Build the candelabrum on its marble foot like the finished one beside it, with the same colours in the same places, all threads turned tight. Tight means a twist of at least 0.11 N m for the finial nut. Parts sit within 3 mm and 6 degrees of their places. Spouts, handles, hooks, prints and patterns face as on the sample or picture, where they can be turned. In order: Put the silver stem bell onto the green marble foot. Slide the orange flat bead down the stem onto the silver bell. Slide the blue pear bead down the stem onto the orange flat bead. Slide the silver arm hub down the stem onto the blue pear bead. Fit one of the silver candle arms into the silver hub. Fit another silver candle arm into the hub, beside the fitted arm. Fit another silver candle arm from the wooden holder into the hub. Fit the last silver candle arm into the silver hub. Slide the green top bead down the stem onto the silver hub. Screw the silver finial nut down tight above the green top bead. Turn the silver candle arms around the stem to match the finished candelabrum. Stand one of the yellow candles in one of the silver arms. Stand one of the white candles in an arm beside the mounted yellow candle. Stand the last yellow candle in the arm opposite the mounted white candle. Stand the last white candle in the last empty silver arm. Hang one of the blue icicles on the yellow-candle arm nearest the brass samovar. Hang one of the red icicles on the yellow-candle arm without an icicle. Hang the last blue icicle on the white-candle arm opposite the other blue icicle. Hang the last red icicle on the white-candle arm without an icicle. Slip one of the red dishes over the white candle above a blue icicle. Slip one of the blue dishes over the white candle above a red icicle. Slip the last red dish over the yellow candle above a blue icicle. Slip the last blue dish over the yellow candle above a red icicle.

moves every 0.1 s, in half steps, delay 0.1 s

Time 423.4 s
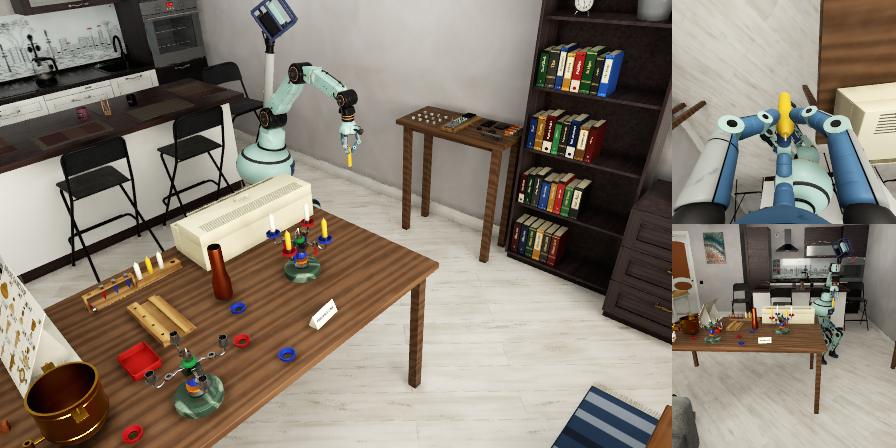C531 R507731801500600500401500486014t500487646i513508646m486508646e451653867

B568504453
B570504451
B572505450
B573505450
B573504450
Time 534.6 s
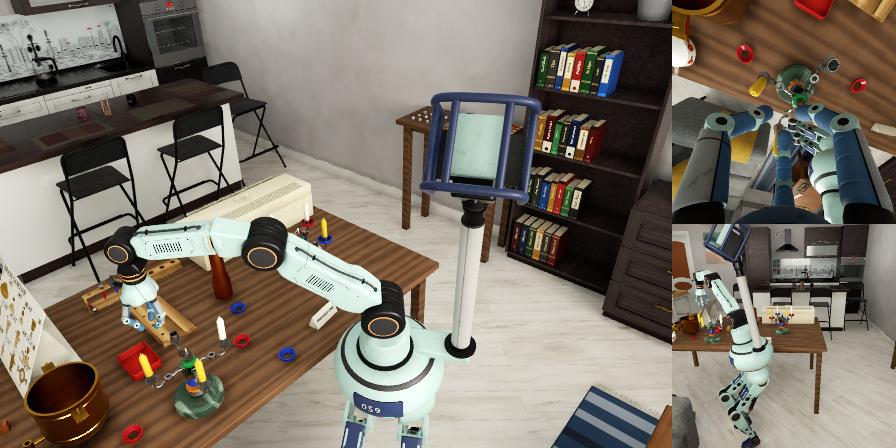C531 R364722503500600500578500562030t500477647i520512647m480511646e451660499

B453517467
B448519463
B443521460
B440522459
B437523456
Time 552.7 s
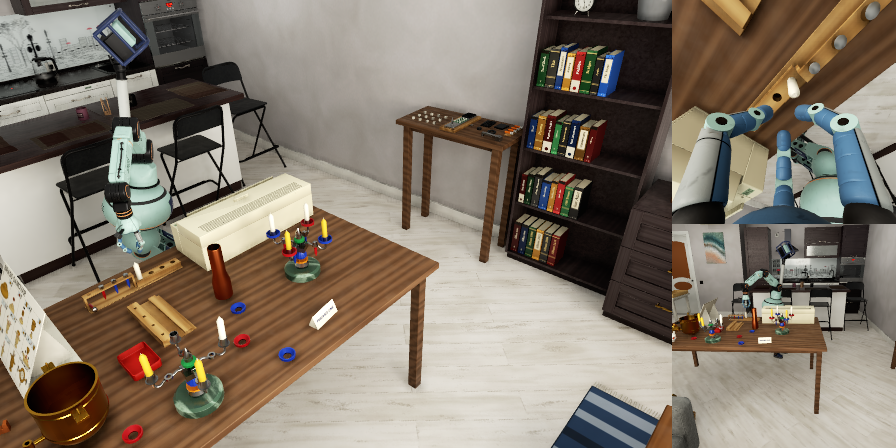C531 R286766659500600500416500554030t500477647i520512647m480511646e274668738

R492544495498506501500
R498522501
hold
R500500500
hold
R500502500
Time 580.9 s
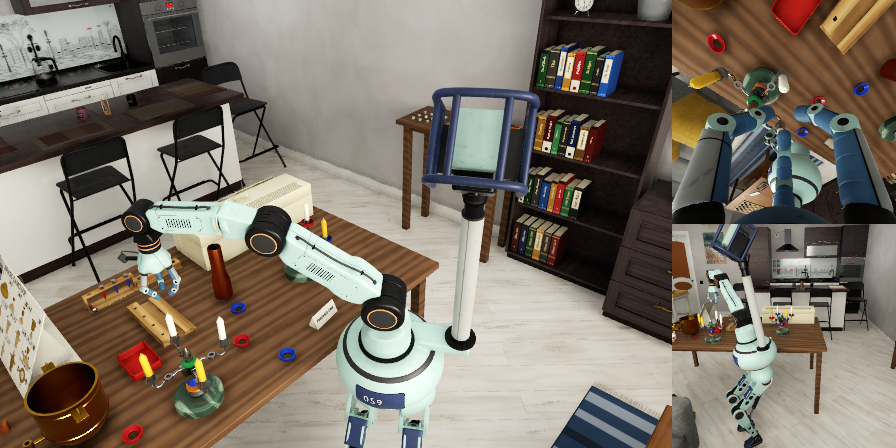C531 R364718528500600500558500582027t500478646i519511646m481511646e449662514

B499500500
B496502497
B489504492
B481507486
B473510480
B466514475
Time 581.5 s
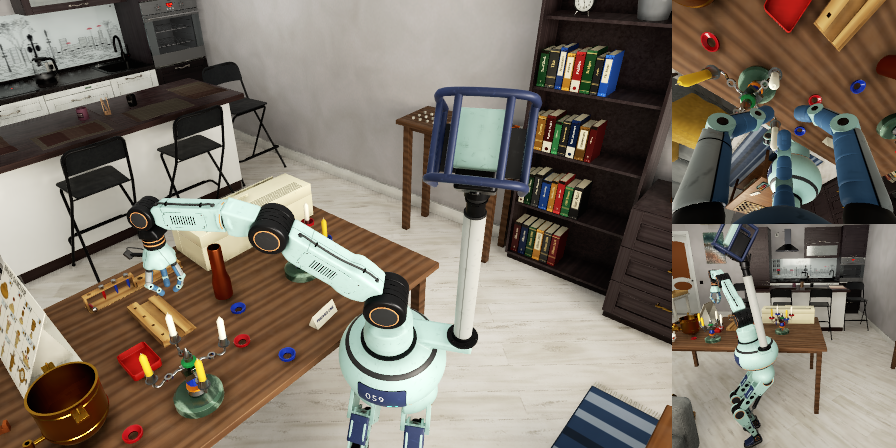C531 R367718535500600500560500580027t500478646i519511646m481511646e452662519

B460516471
B453519466
B448521462
B444523459
B441525456
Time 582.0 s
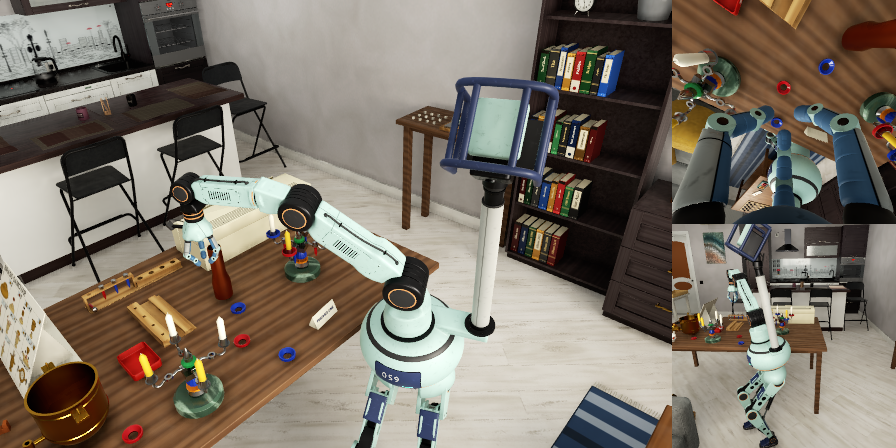C531 R388718572500600500569500573027t500478646i519511646m481511646e471662546

B438526454
B436527453
B435527452
B435527451
B436527452
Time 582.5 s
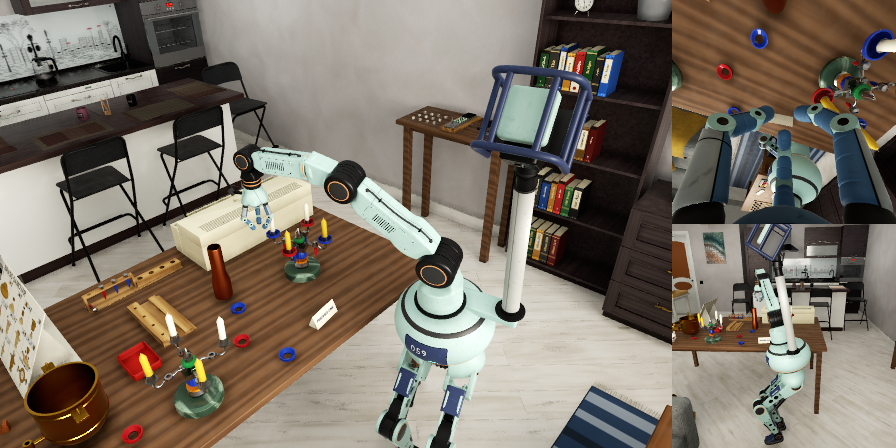C531 R426718621500600499580500560027t500478646i519511646m481511646e503662582

B438526454
B441525456
B444523459
B449521463
B455518467
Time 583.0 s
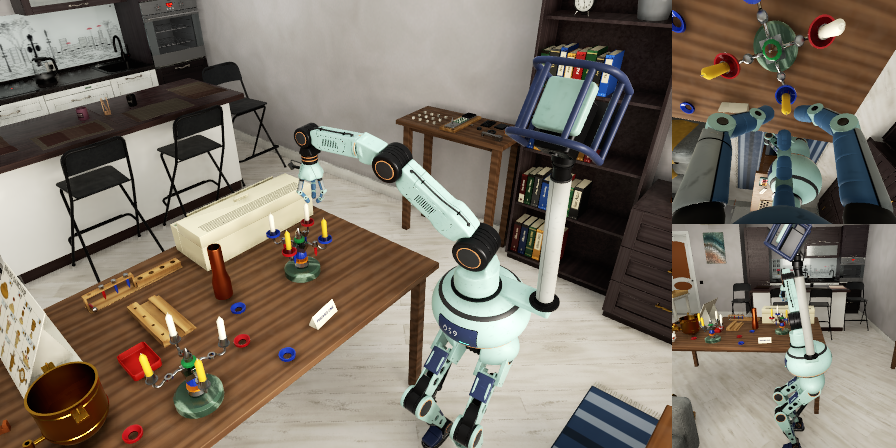C531 R472718663500600499589500545027t500478646i519511646m481511646e540662610

B461516470
B467513475
B474510481
B482507487
B490504493
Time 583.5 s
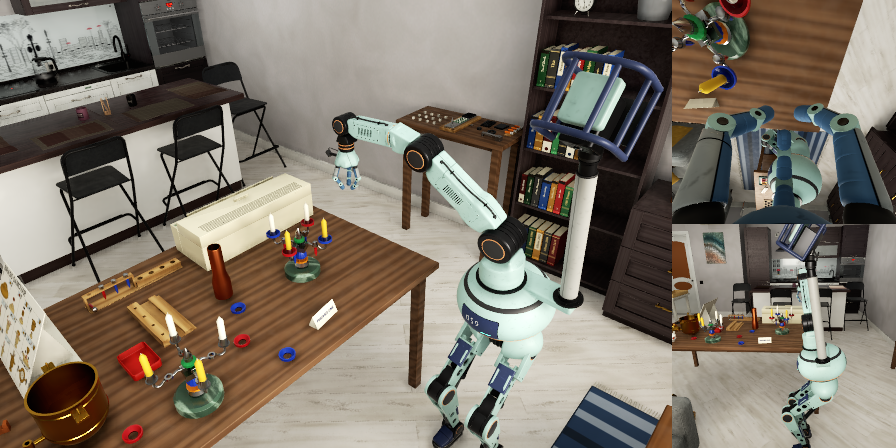C531 R503718684500600499594500535027t500478646i519511646m481511646e565662624

B496501499
B496499504
B491498510
B483497516
B476497521
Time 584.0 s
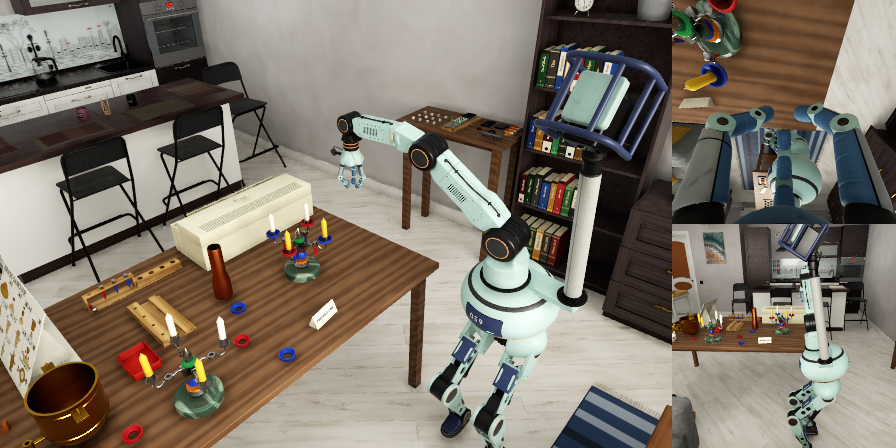C531 R505718685500600500593500536027t500478646i519511646m481511646e569662627

B471496527
B466495532
B461493537
B456492542
B451491547
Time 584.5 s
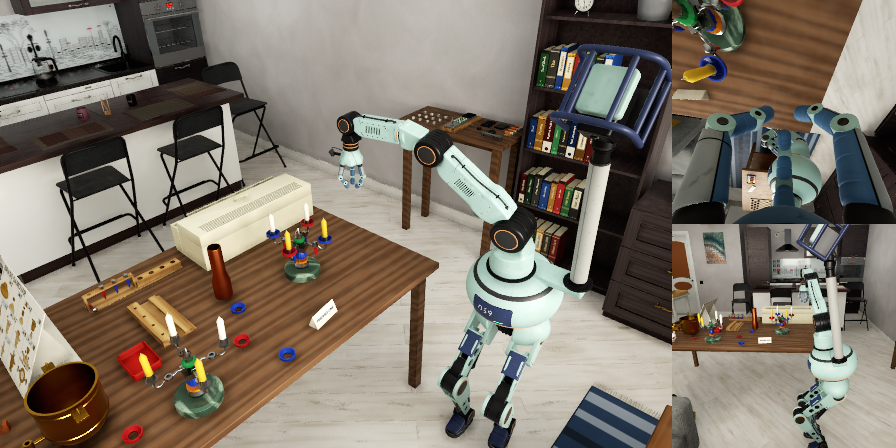C531 R505718685500600500589500545027t500478646i519511646m481511646e575662634

B446490552
B442489555
B439489558
B437488561
B435487564
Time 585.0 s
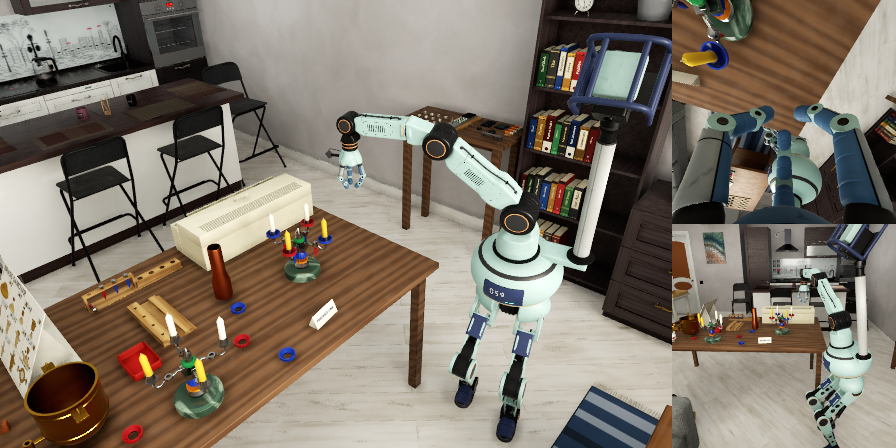C531 R505718685500600500577500564027t500478646i519511646m481511646e584662651

B432486566
B429486568
B428485570
B427485570
B428486569
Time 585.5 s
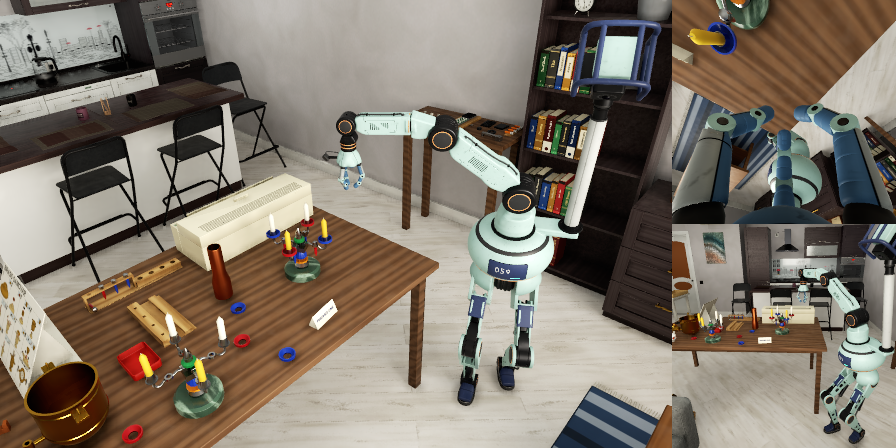C531 R504718684500600500560500580027t500478646i519511646m481511646e588662667

B429486568
B430486568
B430486568
B432486566
B435487562
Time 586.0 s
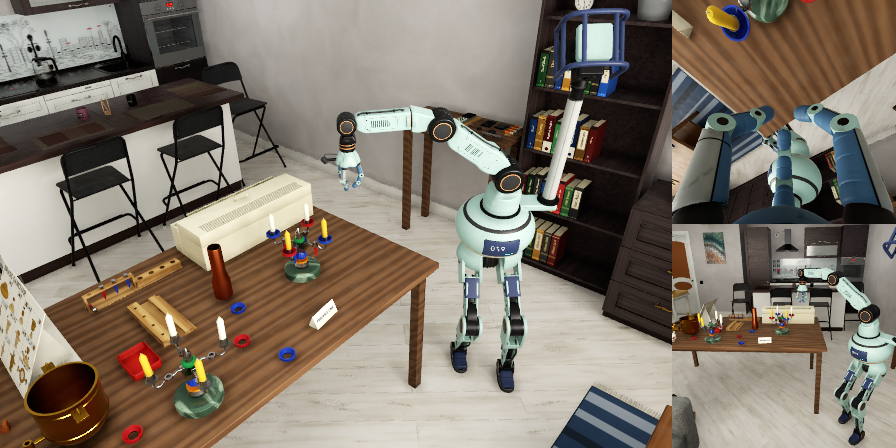C531 R503718682500600500538500593027t500478646i519511646m481511646e589662688

B437488560
B441489557
B444489555
B448490550
B453492545
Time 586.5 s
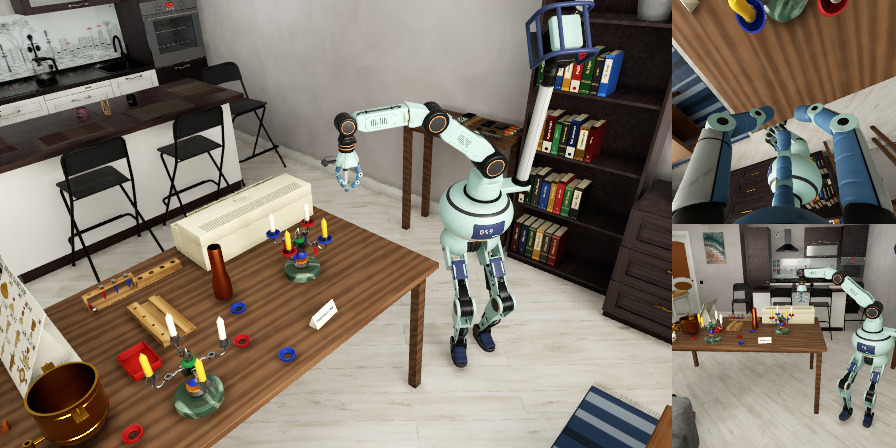C531 R502718681500600500516500599027t500478646i519511646m481511646e585662706

B458493540
B462494536
B468495531
B474496526
B479496520
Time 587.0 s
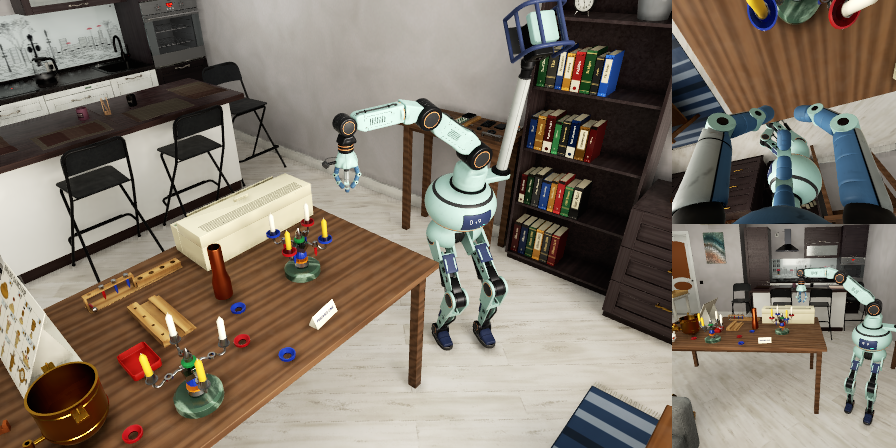C531 R502718680500600500501500600027t500478646i519511646m481511646e579662718

B485497514
B492499508
hold
hold
hold
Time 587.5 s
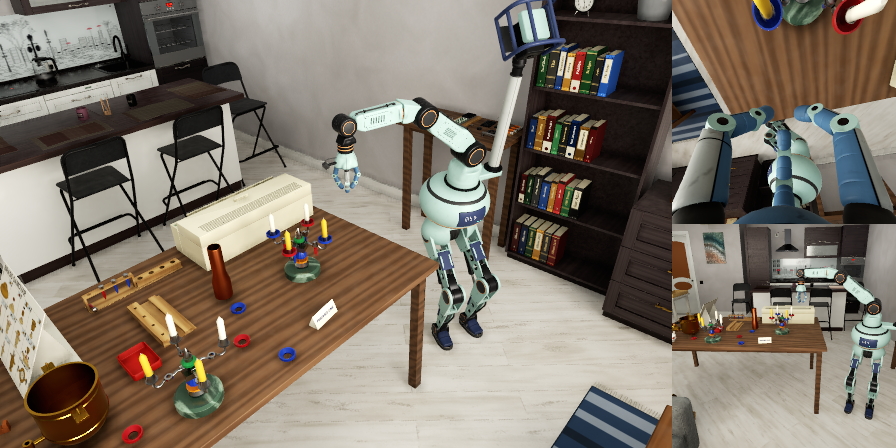C531 R502718680500600500497500600027t500478646i519511646m481511646e578662720

hold
hold
hold
hold
B499500501
B496500503
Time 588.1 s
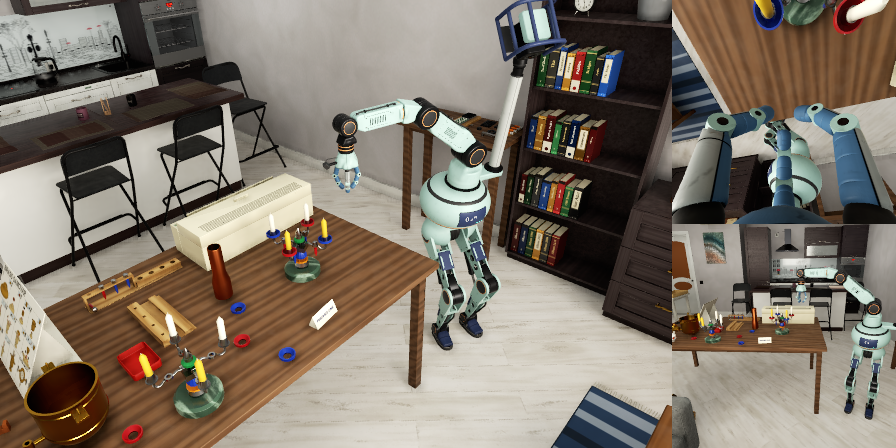C531 R502718679500600500497500600027t500478646i519511646m481511646e578662720

B492501505
B488501508
B484502510
B480502513
B477502515
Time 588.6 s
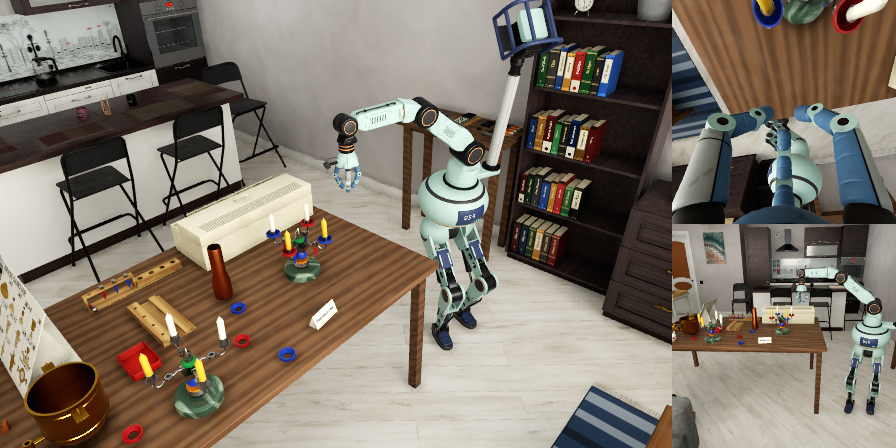C531 R502718681500600500495500600027t500478646i519511646m481511646e578662723

B474502518
B470503520
B467503522
B463503524
B460503527
